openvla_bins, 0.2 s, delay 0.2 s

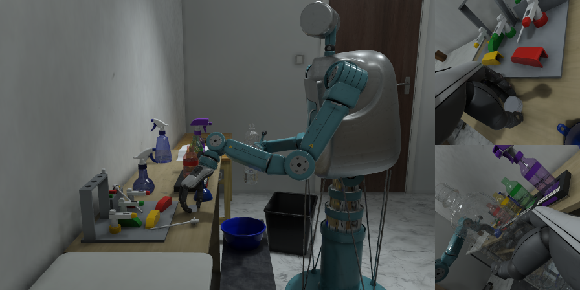R 162 36 1734, 21 13 -97, -98 9 -20, 39, tips 14 16 123, 20 75 125, 3 66 128. L -83 203 1255, 1 98 21, 70 -16 69, 28, tips 15 -23 125, 24 -66 125, 6 -66 125. Base. Camera 1225, -2 -98 -21

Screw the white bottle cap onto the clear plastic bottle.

128 128 128 128 128 128 66 128 128 128 128 128 128 128 128 128 128 128 128 128 128 128 27 128 119 126 127 129 127 128 129 127 128 128 128
